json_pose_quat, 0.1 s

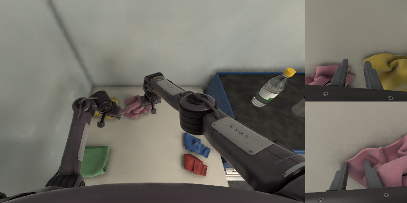R 614 19 822, 22 6 -97, -26 97 0, 30. L 515 205 862, 17 -5 -98, 27 96 0, 30. Base. Head 0 54. Camera 129 2 1553, 58 0 -82, 0 -100 0
{"right": {"position": [0.614, 0.019, 0.822], "rotation": [0.112, -0.130, 0.985, 0.017], "gripper": 0.030}, "left": {"position": [0.515, 0.205, 0.862], "rotation": [0.088, 0.134, 0.987, -0.011], "gripper": 0.030}, "base": [0.000, 0.000, 0.000], "head": [0.000, 0.949]}

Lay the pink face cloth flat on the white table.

{"right": {"position": [0.615, 0.018, 0.822], "rotation": [0.112, -0.130, 0.985, 0.016]}, "left": {"position": [0.516, 0.204, 0.862]}}
